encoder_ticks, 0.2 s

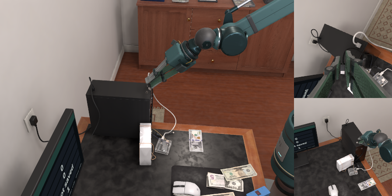R joints -6 4 125 -8 47 -105, 827 46 349, 69 -4 -72, -66 -43 -62, 14. Torso joints 93. Camera 735 1076 1065, 9 -78 -62, -99 -11 0
1984,2095,3472,1951,2579,849,14,93

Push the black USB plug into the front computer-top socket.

1985,2091,3530,1927,2479,690,0,93
